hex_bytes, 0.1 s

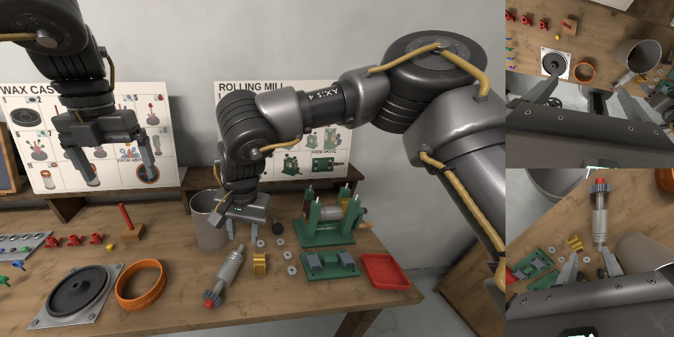R -22 368 301, 0 100 0, -97 0 24, 43. L -268 205 322, 0 100 0, 100 0 10, 110. Base. Camera 498, 0 52 85, 100 0 0

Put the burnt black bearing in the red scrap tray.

74F72074980A7FA7459BA800800800800800800000800800800
